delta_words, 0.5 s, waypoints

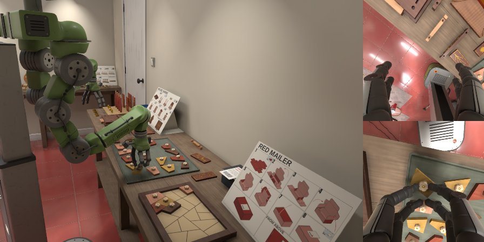R -171 577 1082, 0 100 0, -62 0 79, 16, tips 18 -16 146, 18 17 146, -18 10 144, -18 -9 144. L -577 431 1645, 0 100 0, 90 0 -43, 126, tips 18 74 147, 18 -74 147, -18 -74 147, -18 74 147. Base. Camera 640, 1 30 95, 100 -4 0

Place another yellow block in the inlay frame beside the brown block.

R right 110 up 12 near 144 cw 18 close 15t500505498i500493498m500500500r500500500 L right 0 tipaway 0 B500500500
